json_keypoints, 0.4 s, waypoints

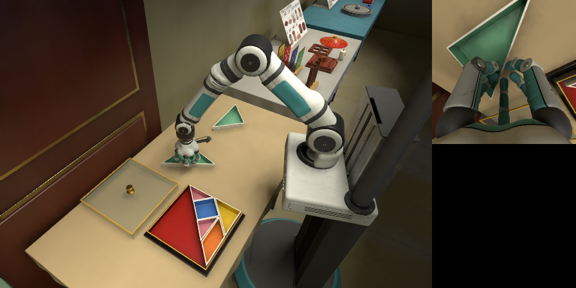R 577 -80 839, 2 -14 -99, 41 90 -11, 25, tips 0 -21 147, 19 -7 147, 12 16 147, -12 16 147, -19 -6 147. Base. Camera 285 783 1805, 14 -71 -69, -98 -21 2
{"arm": {"points": [574.3, -64.0, 957.8, 567.9, -100.4, 841.5, 586.5, -60.0, 836.4], "thumb": [0.0, -20.7, 146.8], "index": [19.2, -6.6, 147.0], "middle": [11.7, 16.1, 147.1], "ring": [-12.0, 16.5, 146.6], "little": [-19.1, -6.2, 146.9]}, "base": [0.0, 0.0, 0.000]}

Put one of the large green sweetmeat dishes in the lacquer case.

{"arm": {"points": [575.0, -64.3, 932.2, 568.2, -102.1, 816.1, 588.0, -58.9, 810.7], "thumb": [0.0, -22.4, 146.8], "index": [21.0, -7.1, 146.8], "middle": [12.7, 17.8, 146.7], "ring": [-12.9, 18.1, 146.8], "little": [-20.6, -6.5, 147.0]}, "base": [0.0, -0.2, 0.000]}
